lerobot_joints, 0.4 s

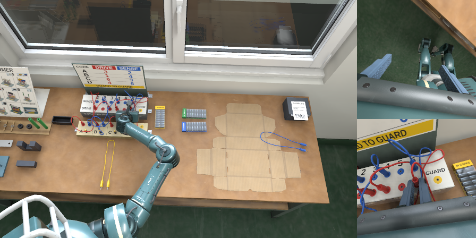R joints 89 52 -108 85 -140 52 -99, 649 -379 849, 69 -28 -67, -37 -93 0, 13. L joints 18 126 25 130 -35 96 -135, 226 271 1116, 0 0 -100, 0 -100 0, 110. Torso joints 316. Base. Camera -117 -360 2196, 42 -16 -89, -34 -94 1
{"right_j1.pos": 89.0, "right_j2.pos": 51.9, "right_j3.pos": -107.6, "right_j4.pos": 85.3, "right_j5.pos": -139.9, "right_j6.pos": 52.3, "right_j7.pos": -99.2, "right_grip.pos": 11, "left_j1.pos": 18.0, "left_j2.pos": 126.4, "left_j3.pos": 24.8, "left_j4.pos": 129.8, "left_j5.pos": -34.6, "left_j6.pos": 95.8, "left_j7.pos": -134.8, "left_grip.pos": 100, "t1.pos": 315.7, "forward.pos": 0.0, "left.pos": 0.0, "turn_left.pos": 0.0}

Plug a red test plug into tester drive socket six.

{"right_j1.pos": 89.0, "right_j2.pos": 51.9, "right_j3.pos": -107.6, "right_j4.pos": 85.3, "right_j5.pos": -140.0, "right_j6.pos": 52.2, "right_j7.pos": -99.2, "right_grip.pos": 25, "left_j1.pos": 17.9, "left_j2.pos": 126.4, "left_j3.pos": 24.8, "left_j4.pos": 129.8, "left_j5.pos": -34.7, "left_j6.pos": 95.7, "left_j7.pos": -134.8, "left_grip.pos": 100, "t1.pos": 315.9, "forward.pos": 0.1, "left.pos": 0.0, "turn_left.pos": 0.0}
